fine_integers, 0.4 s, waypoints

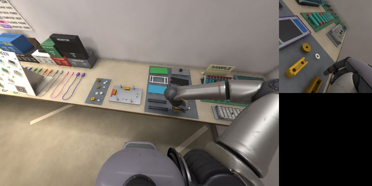R 362 -240 39, 0 0 -100, -14 -99 0, 35, tips 12 7 104, 12 72 105, 5 37 62, -8 34 55. Base. Head 2 58. Camera 119 1 599, 53 2 -85, 4 -100 0
36227,-24037,3882,31311,-2280,45,3511,1220,653,10436,1230,7163,10544,527,3684,6203,-826,3374,5528,0,0,0,427,10101

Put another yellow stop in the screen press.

36262,-24004,1981,31328,-2157,13,2401,1230,1418,10439,1233,6334,10545,529,3626,6163,-825,3374,5539,-3,2,0,434,10097
